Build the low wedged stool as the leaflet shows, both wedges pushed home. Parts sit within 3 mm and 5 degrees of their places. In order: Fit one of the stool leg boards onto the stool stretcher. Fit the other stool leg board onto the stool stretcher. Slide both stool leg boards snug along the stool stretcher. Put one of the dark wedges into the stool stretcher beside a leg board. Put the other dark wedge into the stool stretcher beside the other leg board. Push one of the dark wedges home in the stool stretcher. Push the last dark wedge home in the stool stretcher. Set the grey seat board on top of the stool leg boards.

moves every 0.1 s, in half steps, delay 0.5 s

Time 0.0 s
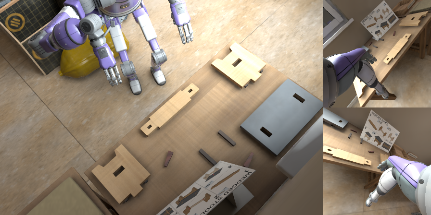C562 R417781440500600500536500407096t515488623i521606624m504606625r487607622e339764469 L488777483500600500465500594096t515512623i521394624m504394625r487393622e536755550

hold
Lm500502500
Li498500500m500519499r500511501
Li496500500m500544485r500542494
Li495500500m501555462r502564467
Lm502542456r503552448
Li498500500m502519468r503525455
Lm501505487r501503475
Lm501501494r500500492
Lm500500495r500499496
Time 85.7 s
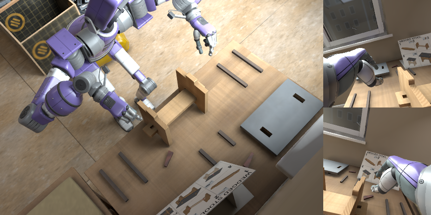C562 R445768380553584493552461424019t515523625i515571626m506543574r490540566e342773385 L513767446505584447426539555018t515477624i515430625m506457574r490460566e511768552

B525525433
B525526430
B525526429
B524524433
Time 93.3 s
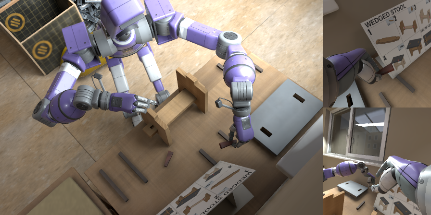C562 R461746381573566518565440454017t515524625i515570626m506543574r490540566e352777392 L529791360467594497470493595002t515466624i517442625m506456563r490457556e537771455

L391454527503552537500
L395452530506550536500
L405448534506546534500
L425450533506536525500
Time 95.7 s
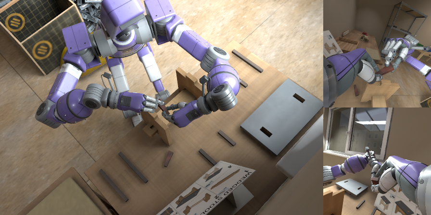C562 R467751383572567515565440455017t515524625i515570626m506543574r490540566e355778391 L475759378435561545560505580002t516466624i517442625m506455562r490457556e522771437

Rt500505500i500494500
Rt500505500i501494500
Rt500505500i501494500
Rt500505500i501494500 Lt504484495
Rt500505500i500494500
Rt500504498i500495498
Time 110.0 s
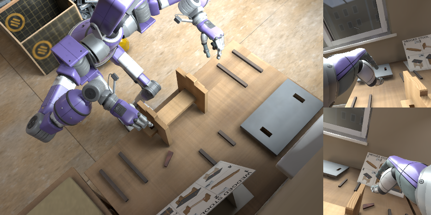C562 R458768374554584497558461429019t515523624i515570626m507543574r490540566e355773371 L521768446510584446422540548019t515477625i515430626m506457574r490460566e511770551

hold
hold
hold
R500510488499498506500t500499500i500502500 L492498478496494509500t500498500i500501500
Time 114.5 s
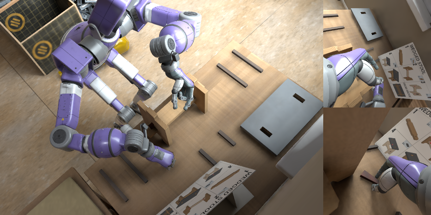C562 R467829353500600500593500464010t515528624i515563626m507543574r490540566e370788367 L487758382479547414425436483017t516475625i516430626m506457574r490460566e499760477

Rt501511496i502489495m500500498r500500497
Rt502518494i503483493m500500497
Rm500500497r500500497
Ri502483493m500500497r500500497
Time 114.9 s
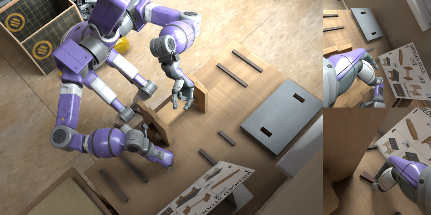C562 R467829353500600500593500464005t515531625i516558627m507543574r490540566e370788367 L487758382479547414425436483017t516475625i516430626m506457574r490460566e499760477

R500496500m500500497r500500497
R500476500500504498500m500500497
R498452498503510492500t503517494m500500497r500500497
R497420495507518483500
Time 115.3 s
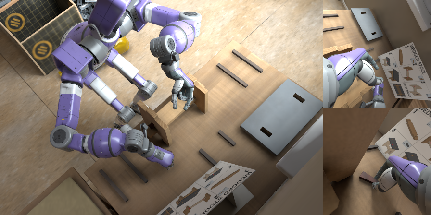C562 R467829353500600500593500464003t515532624i518556626m507544572r490541563e370788367 L487758382479547414425436483017t516475625i516430626m506457574r490460566e499760477

R495396495511528475500m500500497r500501497e472468499
R491386494516536466500
R493392495522540457500t503517495m500500497r500501498
R496404499525540454500
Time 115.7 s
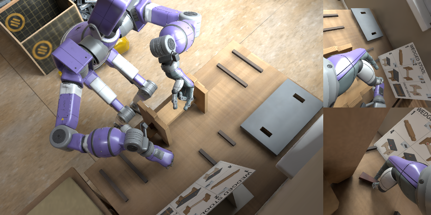C562 R467824353502600501592498461003t515532624i517556626m507544568r490541560e369787367 L487758382479547414425436483017t516475625i516430626m506457574r490460566e499760477

R503412509525536452500
R514412525527532450500m500501499r500502499
R525414541527526450500
R535416555524520458500
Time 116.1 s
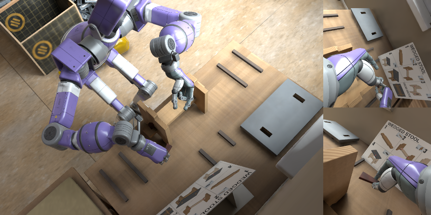C562 R467801352527596508577484439003t515532624i517556626m507544565r490542557e362781368 L487758382479547414425436483017t516475625i516430626m506457574r490460566e499760477

R540422560518512467500
R534442549510506479500
R524462535506504489500
R513482519t504517494
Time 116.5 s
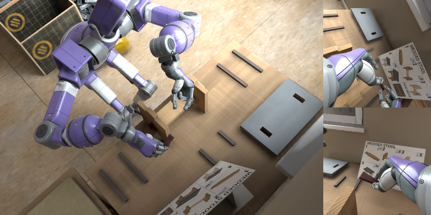C562 R469785355557581514556475421003t515532624i517556626m507544563r490543556e358780369 L487758382479547414425436483017t516475625i516430626m506457574r490460566e499760477

Re504492499
R500500500
hold
L498502500
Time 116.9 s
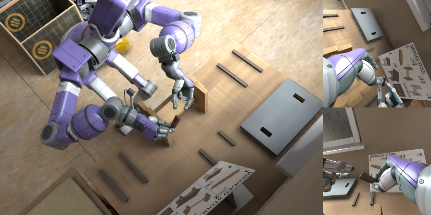C562 R478769367574565517543474413003t515532624i517556626m507545563r490544555e365780367 L487758382479547414425436483017t516475625i516430626m506457574r490460566e499760477

L496510491499496504500
L489518480499494506500
L490518474499494504500
L494514477
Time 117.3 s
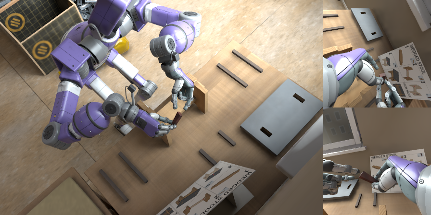C562 R478768368574565517542474413003t516532624i517556626m507545563r490544555e366779367 L487758382479547414425436483017t516475625i516430626m506457574r490460566e499760477

L497508485
hold
hold
hold
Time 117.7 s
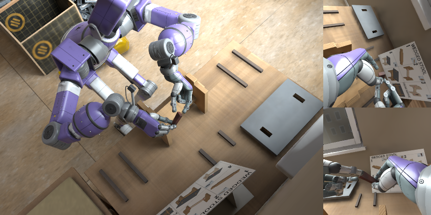C562 R478768368574565517543474413003t516532624i517556626m507545563r490544555e366779367 L486761378481546413428434481017t516475625i516430626m506457574r490460566e497761474

Lt500494500i500505500
hold
Lt500494500i500505500
Lt500495500i500506500
Lt499495500i500505500
Lt499495500i500506500
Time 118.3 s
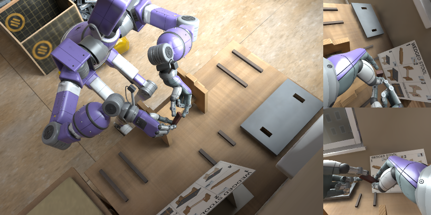C562 R478768368574565517543474413003t516532624i517556626m507545563r490544555e366779367 L485762376481546413428434481017t516475625i516430626m506457574r490460566e496762473

Lt499494500i500506500
Lt500494500i501506500
Lt501494498i501506498
Lt502486494i503514494m500500497r500500498
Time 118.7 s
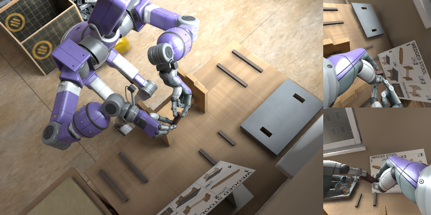C562 R478768368574565517543474413003t516532624i517556626m507545563r490544555e366779367 L485762376481546413428434481006t516468625i516437626m506457574r490460566e496762473

Lt503478490i504521490r500500497
Lt503476490i504522490m500500497
Lm500500497r500500497
Lt501477491i501522490m500500497r500500497
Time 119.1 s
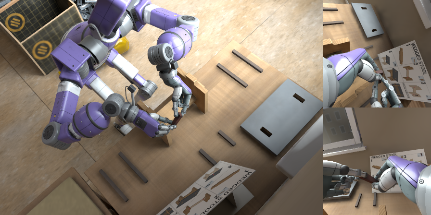C562 R478768368574565517543474413003t516532624i517556626m507545563r490544555e366779367 L485762377481546413428434481001t515465626i516441627m506457574r490460566e496762473

Lm500500497
Lt503477491m500500497r500500497
L500500500
Rt502509498i501492497 Lm500500497r500499497
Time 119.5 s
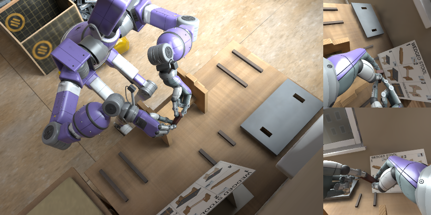C562 R478768368574565517543474413004t516532624i517556626m507545563r490544555e366779367 L485762376481546413428434481000t516463624i519443626m506456571r490460563e496762473

R500500500500500498500t499500500i500499500
R500500500501498496500t500499500i500501500 Lm500500497r500499498
R498502500503498496500t500499500i500502500
R488492498t501499500i500502500
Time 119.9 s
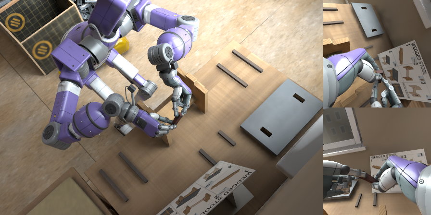C562 R478768368574565517543474413004t516532624i517556626m507545563r490544555e366779367 L485762376481546413428434481000t515464624i518443625m507456567r490460559e496762473

R472476495500500500500t500498500i500502500 Lm500499499r500499499
R461464491498500502500t500492500i499511500m500500503r500498504
R459462491497502504500t499492500i499512500m500500505r500499505
R469472494t499495500m500497506r500499505 Lt505477491r500499500
